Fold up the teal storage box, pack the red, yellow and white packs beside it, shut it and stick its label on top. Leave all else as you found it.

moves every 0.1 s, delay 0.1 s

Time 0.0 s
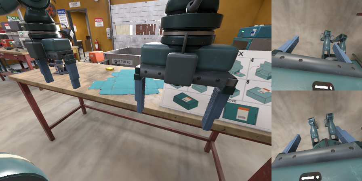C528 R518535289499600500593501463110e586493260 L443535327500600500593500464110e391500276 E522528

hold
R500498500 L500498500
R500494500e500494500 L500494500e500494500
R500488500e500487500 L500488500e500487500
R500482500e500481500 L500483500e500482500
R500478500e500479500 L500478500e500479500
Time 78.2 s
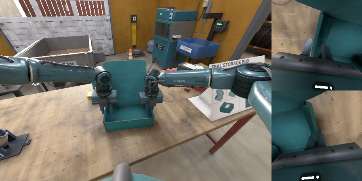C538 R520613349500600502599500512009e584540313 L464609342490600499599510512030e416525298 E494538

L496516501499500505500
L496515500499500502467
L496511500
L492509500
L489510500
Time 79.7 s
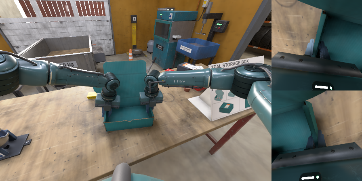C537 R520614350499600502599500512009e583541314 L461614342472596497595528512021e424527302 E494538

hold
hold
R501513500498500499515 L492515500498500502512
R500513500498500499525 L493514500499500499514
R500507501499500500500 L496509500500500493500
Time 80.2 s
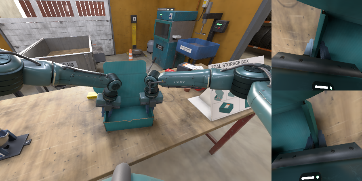C538 R521617349500600500599500512020e583542313 L460616341472596496595529512031e424528301 E494538

R499491501 L505491501502500487500
R500479499 L505478499502500484500e472489488
R500471500 L502472500502500483500e469487485
R500463501 L500465501502500487500
R501458499500500500516 L499460499501501493514
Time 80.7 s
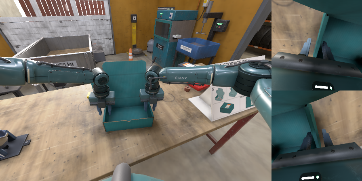C538 R521605349500600500599500512034e585536312 L461605341497600500599503513036e410524294 E494538

R507455493500498500500 L495456491500504497500
R515454486500497500540e518475489 L490455483500507499540e481477481
R522456479500496500540 L482457476500508500540e477477476
R528461475499495500540 L477460473500508500540e473482472
R530464474499495499540 L475463472499509500540e472486470
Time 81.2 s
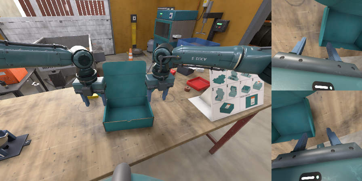C538 R529582341499600501598500518071e596525306 L454582332500600501600500501075e399513283 E494538

R530464474499495499533 L474463471499509501533
R530463474499495500500 L474463470500509501500
R530464474499495500500 L474463471500508500500
R530464474500496500500 L474463472499508500500
R530464474500496500500 L473463471499508501500e481496467
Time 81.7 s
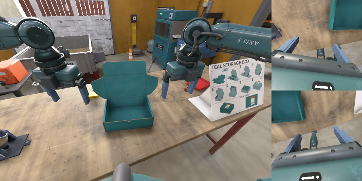C538 R545562327500600501596500527104e611520292 L441562317500600501599500486108e385509266 E494538

R531463474499495499500 L474463471499509501500e483497467
R531463474499495499500 L474463471499509500500e485500469
R530463475499495500500 L474463471499508500500
R528466476499496500500 L476466473500507501500
R518478485 L484478483500505501500
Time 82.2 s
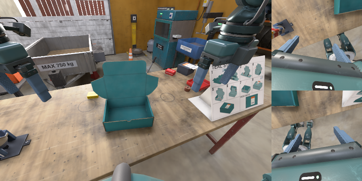C538 R561543313499600500594500535104e621518279 L428543302500600501596500471108e377509250 E494538

R507492495
hold
L500501502499500500500
hold
hold
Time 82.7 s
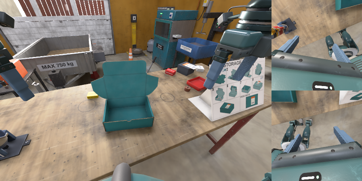C538 R563541312500600500594500535104e621518278 L426541300500600500595500469108e377509249 E494538

hold
R500500500 L500500499
R500499499
hold
L499500500
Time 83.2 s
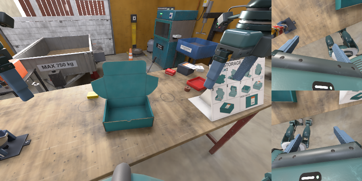C538 R563541312500600500594500535104e621518278 L426541300500600500595500469108e377509248 E494538

hold
hold
hold
B502498499
B504495497
B505491496
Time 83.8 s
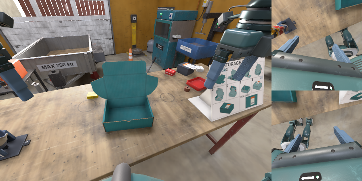C538 R563540312500600500594500535104e622518279 L426541300500600500595500469108e377510249 E494538

B507488494
B509486493
B511484492
B512481491
B514478489
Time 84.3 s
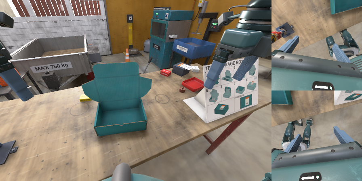C538 R563541312500600500594500535104e622518278 L426541300500600500595500469108e377510248 E494538

B516476488
B517474487
B518472486
B519470485
B521468484
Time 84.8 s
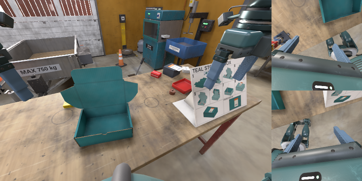C538 R563541312500600500594500535104e621518278 L426541300500600500595500469108e377510248 E494538

B522466483
B523464482
B523463482
B524462481
B525461481
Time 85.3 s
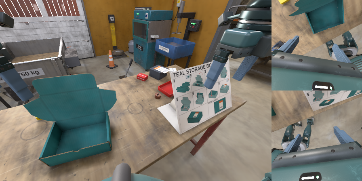C538 R563541312500600500594500535104e621518278 L426541300500600500595500469108e376510248 E494538

B526460480
B526459480
B526459480
B526459480
B526459479
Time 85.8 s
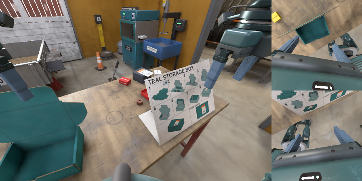C538 R563541312500600500594500535104e621518278 L426541300500600500595500469108e376510248 E494538

B526458479
B526459480
B526460480
B526460480
B525461481
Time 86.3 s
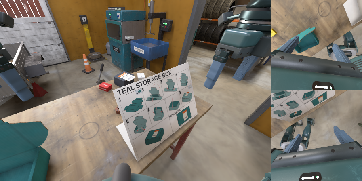C538 R563541312500600500594500535104e621518278 L426541300500600500595500469108e377510248 E494538

B524462481
B523463482
B522465483
B521467484
B520469484
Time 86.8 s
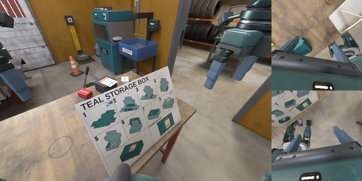C538 R563541312500600500594500535104e621518278 L426541300500600500595500469108e376510248 E494538

B519471485
B518473486
B517475487
B515477489
B513479490
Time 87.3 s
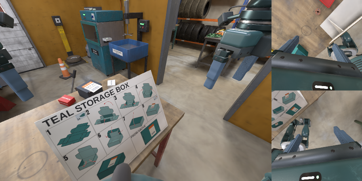C538 R563541312500600500594500535104e621518278 L426541300500600500595500469108e376510248 E494538

B511482491
B510485492
B508488494
B507490496
B505493497
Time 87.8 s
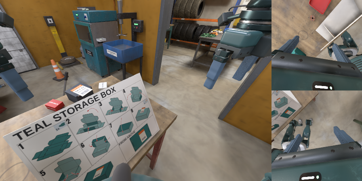C538 R563541312500600500594500535104e621518278 L426541300500600500595500469108e376510248 E494538

B503496498
hold
hold
hold
hold
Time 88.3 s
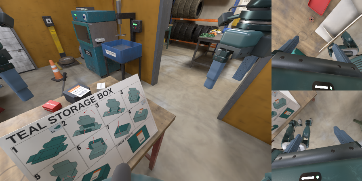C538 R563541312500600500594500535104e621518278 L426541300500600500595500469108e376510248 E494538

hold
E512502
E537507
E567512
E585515
E583514
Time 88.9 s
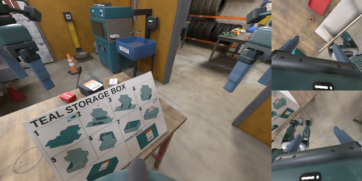C540 R579540297500600500599500514104e629517252 L443540315500600500586500449108e384509275 E506540

E558509
hold
hold
hold
hold
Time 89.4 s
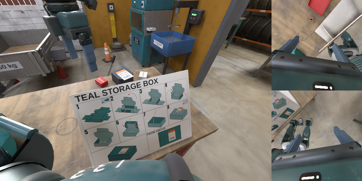C542 R591539280500600500600500494104e631517226 L462539325500600500574500433108e396508298 E518542

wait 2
L495514521501500499500
L490529542503500497500
L488537553504500496500
L488536553504500496500
L488535552504500497500e501512507
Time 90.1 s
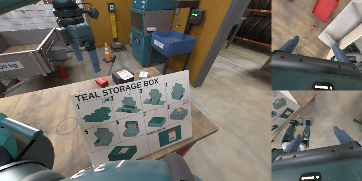C542 R591539280500600500600500494104e632517226 L458551342504600504574500433108e394516301 E518542

L488535552504500497500e503511508
L488535553505500496500e506509510
L488536553505500496500
L488535553505501496500
L488536553504501497500
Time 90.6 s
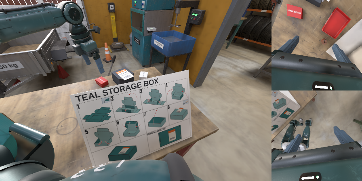C542 R591539280500600500600500494104e631517226 L451569369510599510574499433108e398521307 E518542

L488536553504500497500
L488536552505500496500
L489537551505500496500
L490540547505500496500e528520522
L493549533e524522517
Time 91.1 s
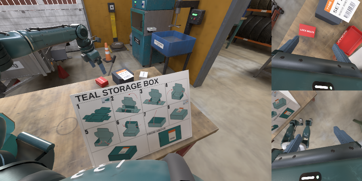C542 R591539280500600500600500494104e631517226 L444589396516597517573499432108e410530318 E518542

L496553517
L499537505
L501514501
hold
hold
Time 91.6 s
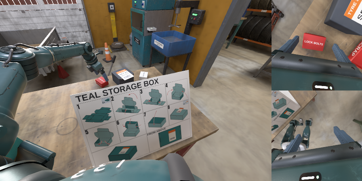C542 R591539280500600500600500494104e631517226 L443606402518597519573500432108e414538321 E518542

hold
hold
hold
L499500500
hold
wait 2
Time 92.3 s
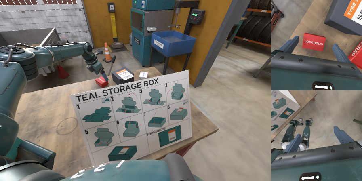C542 R591539280500600500600500494104e631517226 L442606402518597519573500432108e414537321 E518542

L496502500500499500500
L493506501
L494512501
L498517501
L500519500
L501519500500500500495
